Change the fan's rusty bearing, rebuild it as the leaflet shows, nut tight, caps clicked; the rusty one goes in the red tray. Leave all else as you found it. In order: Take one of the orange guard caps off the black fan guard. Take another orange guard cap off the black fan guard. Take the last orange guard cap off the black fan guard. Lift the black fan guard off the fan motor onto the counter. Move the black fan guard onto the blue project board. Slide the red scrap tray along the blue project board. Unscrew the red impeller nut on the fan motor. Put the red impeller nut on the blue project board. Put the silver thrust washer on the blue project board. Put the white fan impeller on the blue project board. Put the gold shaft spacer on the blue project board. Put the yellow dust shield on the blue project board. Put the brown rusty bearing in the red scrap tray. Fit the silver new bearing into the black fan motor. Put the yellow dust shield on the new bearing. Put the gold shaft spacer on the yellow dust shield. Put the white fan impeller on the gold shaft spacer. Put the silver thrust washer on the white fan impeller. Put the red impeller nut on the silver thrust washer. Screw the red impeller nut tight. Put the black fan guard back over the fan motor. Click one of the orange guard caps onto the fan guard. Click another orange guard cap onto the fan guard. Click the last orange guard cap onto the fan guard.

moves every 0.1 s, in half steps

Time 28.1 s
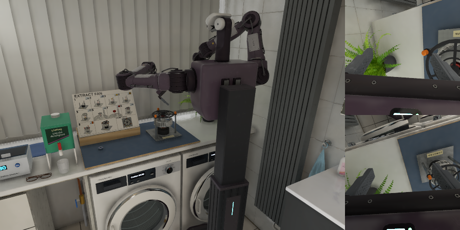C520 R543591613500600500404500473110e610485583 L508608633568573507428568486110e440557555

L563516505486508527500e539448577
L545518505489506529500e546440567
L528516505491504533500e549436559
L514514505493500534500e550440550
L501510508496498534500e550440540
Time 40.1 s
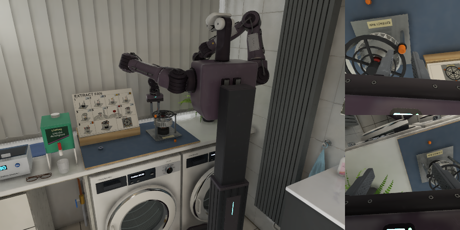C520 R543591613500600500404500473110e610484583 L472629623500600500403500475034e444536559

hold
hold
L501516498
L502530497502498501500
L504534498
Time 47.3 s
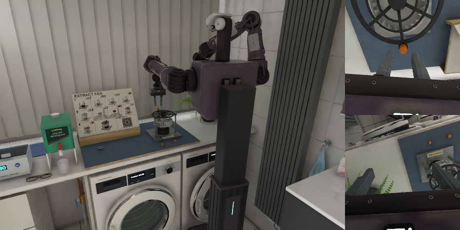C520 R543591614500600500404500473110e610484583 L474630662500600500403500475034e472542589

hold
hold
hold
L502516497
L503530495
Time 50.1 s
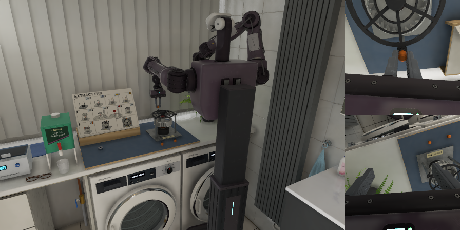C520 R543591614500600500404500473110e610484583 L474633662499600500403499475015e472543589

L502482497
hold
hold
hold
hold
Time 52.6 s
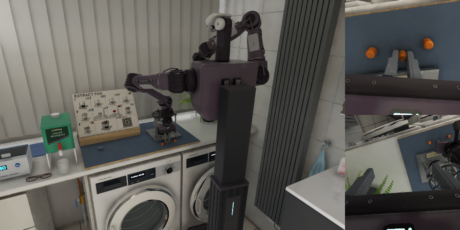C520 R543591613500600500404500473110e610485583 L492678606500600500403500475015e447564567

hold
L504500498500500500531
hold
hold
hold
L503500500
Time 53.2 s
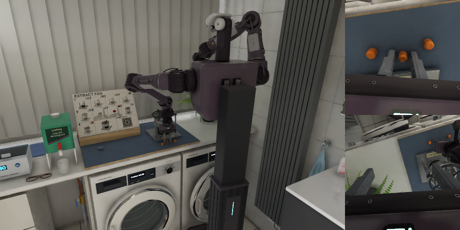C520 R543591613500600500404500473110e610485583 L493678606500600500403500476036e447565567

hold
L501492498
L501470498
L503442500
L503416502
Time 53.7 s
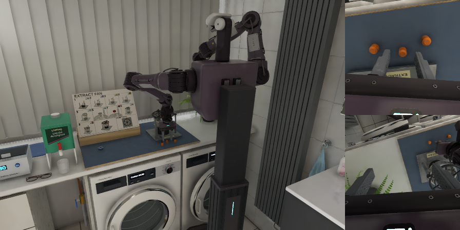C520 R543591613500600500404500473110e610485583 L493672606500600500403500475046e446562565

L502400504e488450489
Re495502504 L500394510e491448491
L497396518e496454492
L494402535e503454502
L491412550e514446515
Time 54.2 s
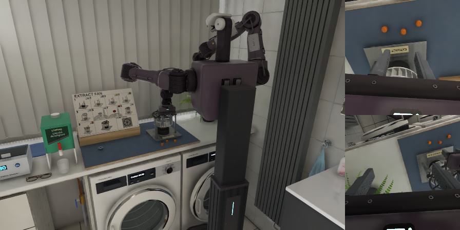C520 R543591613500600500404500473110e610485583 L491644611500600501403500475046e444548562

L487426570e526444529
L482444583e539452542
L479462591e547464551
L480474594e549478552
L485484573e540496543
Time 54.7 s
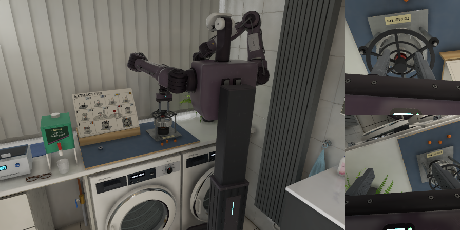C520 R543591614500600500404500473110e610485583 L486631634500600500403500476046e453537573

L490490549e530502531
L495496521e519500518
hold
L502498497
hold
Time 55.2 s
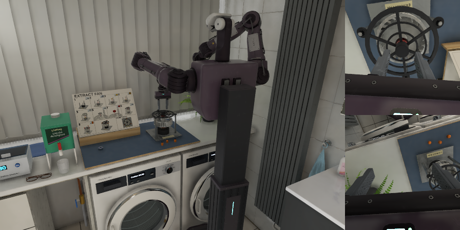C520 R543590613500600500404500473110e610485583 L484630641500600500403500476046e457536576

hold
hold
L502500501
hold
hold
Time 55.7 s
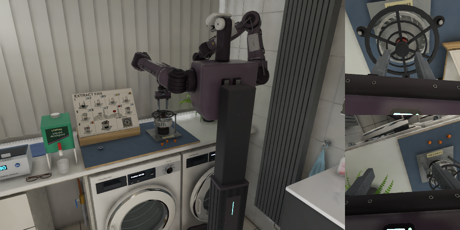C520 R543591613500600500404500473110e610485583 L484630642500600500403500476046e457536576

hold
L504514498500498500500
L504530498
L502534497
L501526498
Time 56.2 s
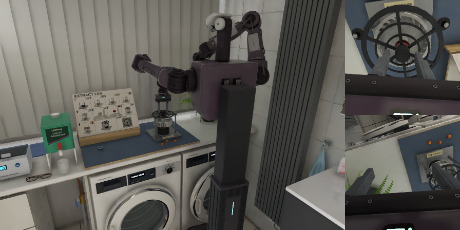C520 R543591613500600500404500473110e610485583 L484636641500600500403500475046e457539577

L502516497
hold
hold
hold
hold
hold
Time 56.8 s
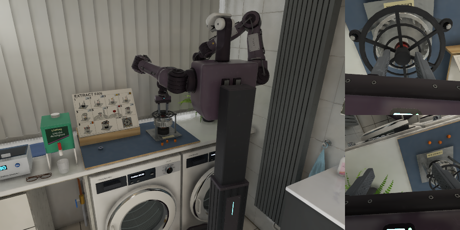C520 R543591613500600500404500473110e610485583 L484637641500600500403500475046e457540578

hold
L501496498
hold
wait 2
L502498497500500500460
L502498497500500500460
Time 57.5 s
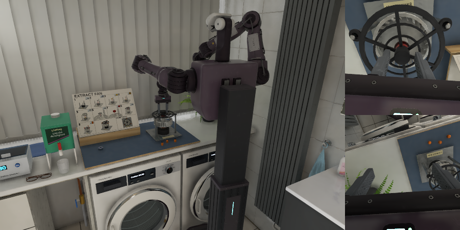C520 R543591613500600500404500473110e610485583 L484637641500600500403500475046e457540577

L504498498500500500460
L504498498500500500461
hold
hold
L501486498
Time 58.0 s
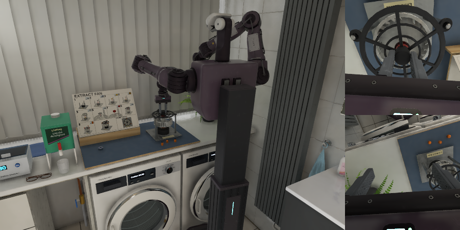C520 R543591613500600500404500473110e610485583 L484637641500600500403500475028e457540577

L501464498
L516444502
L536436508500502500500
L556432515500506500500e543456523
L570428523500506500500e559446527
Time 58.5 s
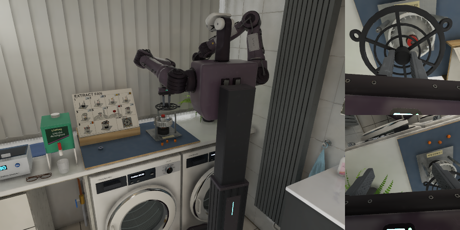C520 R543590613500600500404500473110e610484583 L492621644500600500403500477028e461533578

L574426523499506502500e567446526
L574428521500506500500e568448522
L560438519500506500500
L545454512
L525472506500502500500e531486508
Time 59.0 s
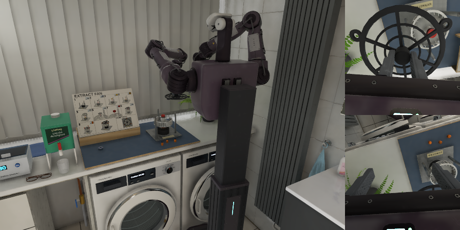C520 R543591613500600500404500473110e610485583 L509605650500600499402500482028e476521583

L509488501
hold
hold
hold
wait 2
L501498496
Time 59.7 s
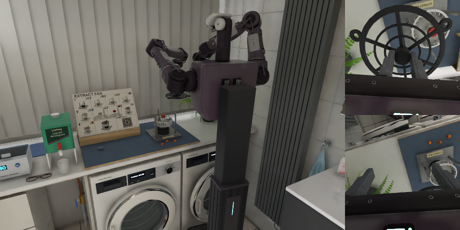C520 R543591613500600500404500473110e610485583 L509604650500600499402500482028e478519583

hold
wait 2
B500500502
B500501507
B501503516
B502504524
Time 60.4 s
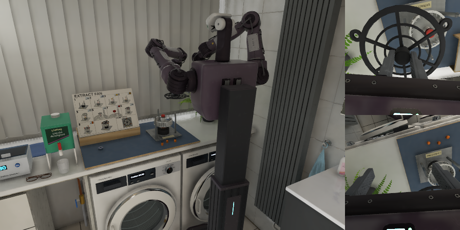C520 R541591613500600500405500470110e608485584 L506604649499600499402499480028e476519581

B502505532
B502506539
B503507546
B503508553
B503509560
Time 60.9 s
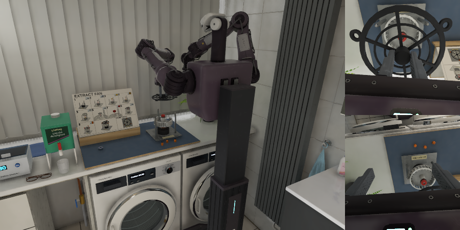C520 R523591608500600500411500455110e594485590 L482604637500600499407499464028e464519566

B503510564
B504511569
B504512573
B504512576
B504513579
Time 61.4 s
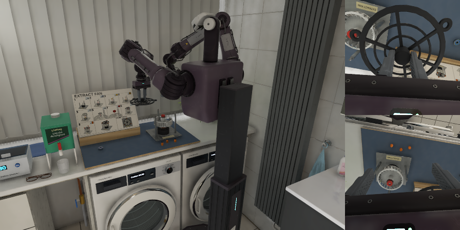C520 R494591593500600500426500433110e568485595 L448604610500600499420500440028e449519536

L503498495 B504513580
L503498495502500501500 B504513580
B504513581
B504512580
B504512578
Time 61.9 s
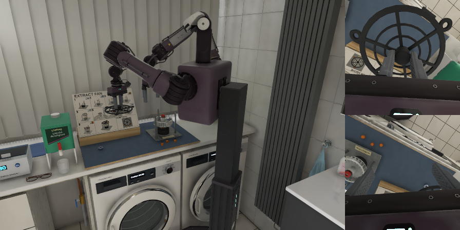C520 R471591569500600500447500415110e538485591 L421605573500600500440500420028e443519498

B504512575
L504498501 B504511571
B504510567
B504510563
B503509557
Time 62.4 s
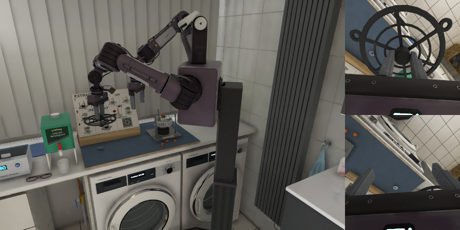C520 R454591538500600500475500403110e514485581 L405604527500600500466500406028e447519466

B503508550
B502507544
B502506537
B502505529
B502503521
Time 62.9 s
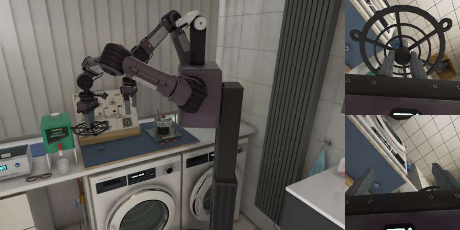C520 R449591521500600501490501400110e502485572 L403604502500600500481500402028e454519448

B501502513
hold
hold
hold
hold
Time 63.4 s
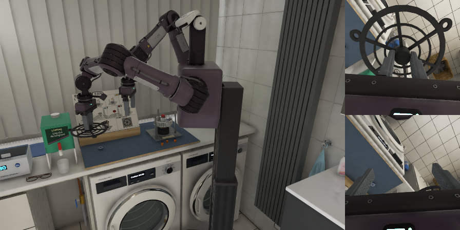C520 R448591518500600500493500400110e500485571 L403604498500600500484500401028e455519445

hold
hold
hold
R503500500
R507500497497504498500
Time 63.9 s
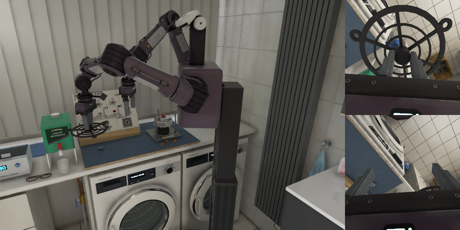C520 R448591517500600500493500400110e500485571 L403605498500600500484500401028e455519445

R509500491493508495500
R512502486492510494500
R514502480490514493500
R515502476487520491500
R517500473482524487500
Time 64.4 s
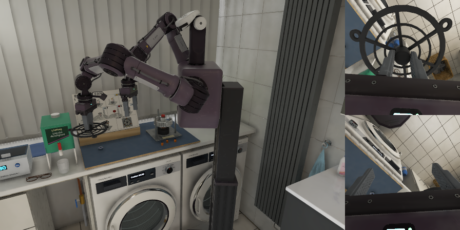C520 R451591514505600493483494402110e495487576 L403604498500600500484500401028e455519445

R518498471480526483500
R516496470480530481500e458536546
R515494469479536478500e456542552
R515490469480542473500e459548554
R512486469478544469500e461556558
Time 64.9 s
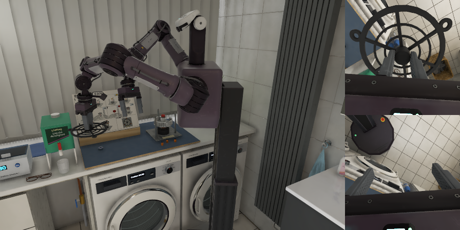C520 R455590504519593468448482417110e485497589 L403605498500600500484500401028e455519445

R507482473478548465500e463562562
R500480480479552461500e469570564
R493478485480556456500e475576566
R485478494479558451500e483582569
R478478504479560446500e493588569
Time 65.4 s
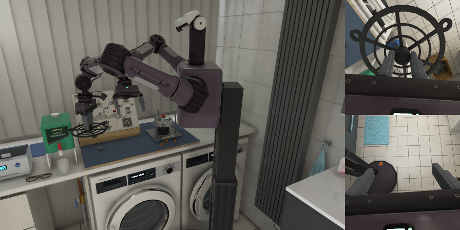C520 R454585499527576441412495452110e479516608 L403604498500600500484500401028e455519445

R470482515483562441500e502592566
R461486527485564435500e514592564
R454494541484566432500e528590561
R451504556487566429500e540588558
R448516569487566425500e551582553
